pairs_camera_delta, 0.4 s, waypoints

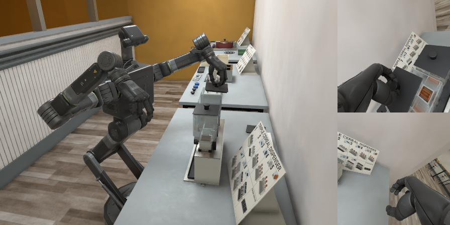R -97 19 917, 6 93 37, 80 17 -57, 36, tips 15 21 124, 24 73 125, 6 73 125, -10 40 66, -21 39 60. L 243 -146 1300, 4 91 40, -77 -23 60, 16, tips 15 -31 123, 24 -62 125, 7 -62 125, -10 -43 56, -22 -42 51. Base. Camera 831, -4 -92 -40

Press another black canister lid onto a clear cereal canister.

R: position x=+0 y=-1 z=+0 rotation rx=+0.0 ry=+0.1 rz=-0.1 grip=-1 thumb thumb_x=+0 thumb_y=+0 thumb_z=+0 index index_x=+0 index_y=+0 index_z=+0 middle middle_x=+0 middle_y=+1 middle_z=+0 ring ring_x=+0 ring_y=+1 ring_z=-1 little little_x=+0 little_y=+0 little_z=+0 | L: position x=-10 y=+37 z=-12 rotation rx=-0.1 ry=+4.1 rz=+1.5 grip=-15 thumb thumb_x=+1 thumb_y=-11 thumb_z=-2 index index_x=-1 index_y=+6 index_z=-1 middle middle_x=+0 middle_y=+6 middle_z=-2 ring ring_x=+0 ring_y=+0 ring_z=+0 little little_x=+1 little_y=+1 little_z=+1 | base forward=+0 left=+0 turn_left=+0.0
